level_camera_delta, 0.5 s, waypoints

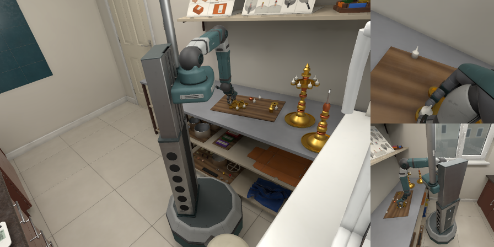R 224 829 1531, -19 95 24, 79 0 61, 7, tips 15 31 124, 16 60 126, 7 45 65. Base. Camera 865, -8 53 84, 99 15 0

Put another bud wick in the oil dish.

R500502501500500500507t500496500i499506500m500499501 B500500500
